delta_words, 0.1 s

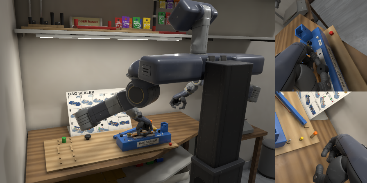R 279 477 1427, -1 100 0, -89 -1 47, 10, tips 17 30 107, 18 65 108, 7 44 74, -10 40 66, -22 39 60. L 57 576 1226, 0 100 0, -87 0 -49, 10, tips 22 -29 107, 18 -63 109, 7 -45 63, -10 -42 56, -22 -42 51. Base. Camera 657, 1 25 97, 100 -3 0

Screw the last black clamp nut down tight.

R right 0 open 1t500499500i500500500m500500500r500500500l500500500 L right 1 down 1 near 1 cw 5 close 10t497481490i504519488m500501500r500500500l500500500 B500500500
